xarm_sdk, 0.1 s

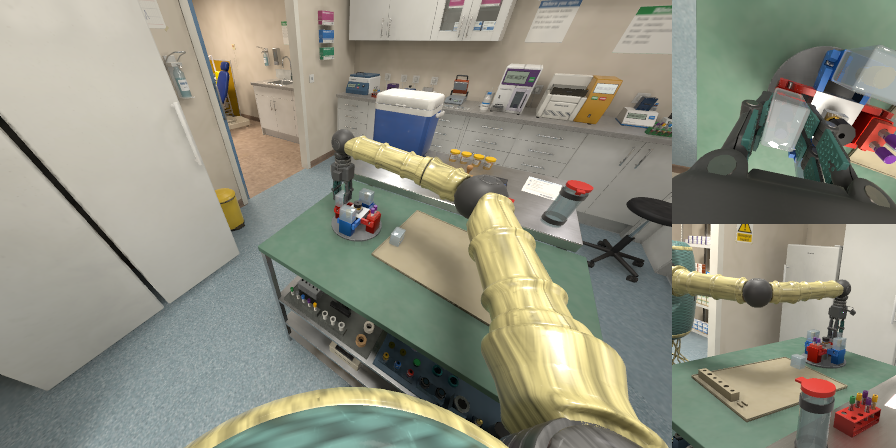R 930 -208 124, -1 0 -100, -72 -69 1, 39. Base. Head -12 40. Camera 134 -18 648, 75 -15 -64, -20 -98 0
arm.set_servo_cartesian([929.7, -208.3, 124.2, 179.4, 0.4, -46.1])
arm.set_gripper_position(296)
base.move(0.0, 0.0, 0.0)
head.move(-11.5, 39.8)

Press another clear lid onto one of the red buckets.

arm.set_servo_cartesian([928.9, -208.4, 112.9, 179.2, 0.1, -46.1])
arm.set_gripper_position(178)
base.move(-0.2, 0.0, 0.0)
head.move(-11.4, 39.8)
